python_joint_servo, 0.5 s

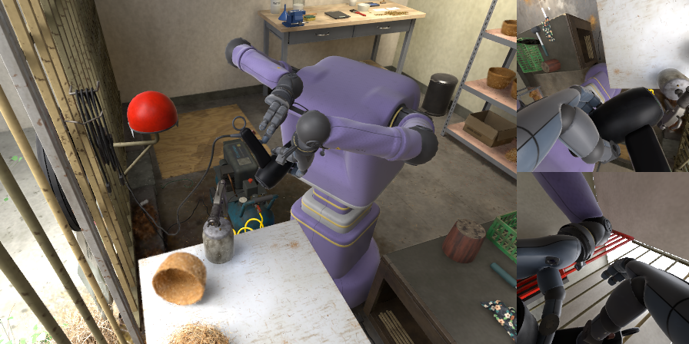R joints 137 8 -99 92 32 -58 75, 617 95 487, 81 11 -57, 46 48 75, 83, tips 17 -12 104, 26 92 107, 7 92 107. L joints 125 25 -92 60 140 -104 152, 567 110 392, -8 -89 -44, 47 -43 77, 48, tips 16 -9 105, 26 -73 107, 7 -72 107. Torso joints 224. Camera 1132 566 923, -56 -54 -62, -70 72 0
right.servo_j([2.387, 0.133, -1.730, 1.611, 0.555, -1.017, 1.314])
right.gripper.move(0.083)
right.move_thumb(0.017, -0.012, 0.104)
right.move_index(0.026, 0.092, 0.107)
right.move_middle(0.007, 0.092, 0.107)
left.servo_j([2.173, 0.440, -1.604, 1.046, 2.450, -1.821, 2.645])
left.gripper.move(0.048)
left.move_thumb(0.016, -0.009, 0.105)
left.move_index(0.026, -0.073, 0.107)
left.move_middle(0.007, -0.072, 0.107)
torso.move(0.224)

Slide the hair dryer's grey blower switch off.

right.servo_j([2.389, 0.170, -1.758, 1.694, 0.320, -1.063, 1.414])
right.move_thumb(0.017, -0.011, 0.104)
left.servo_j([2.179, 0.445, -1.601, 1.053, 2.448, -1.817, 2.644])
left.gripper.move(0.033)
left.move_thumb(0.017, -0.036, 0.100)
left.move_index(0.026, -0.051, 0.101)
left.move_middle(0.007, -0.060, 0.104)
torso.move(0.223)
